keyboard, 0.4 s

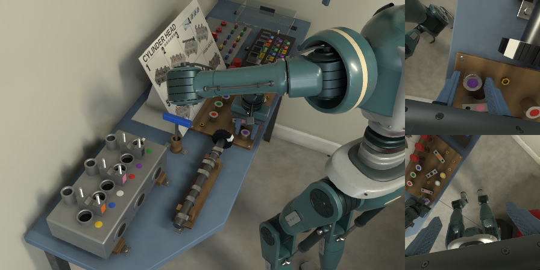R 442 526 1090, 0 100 0, 88 0 47, 110. L 205 915 907, 0 100 1, -93 0 37, 42. Base. Camera 942, 5 72 69, 100 -7 0

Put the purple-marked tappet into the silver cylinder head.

L> x41
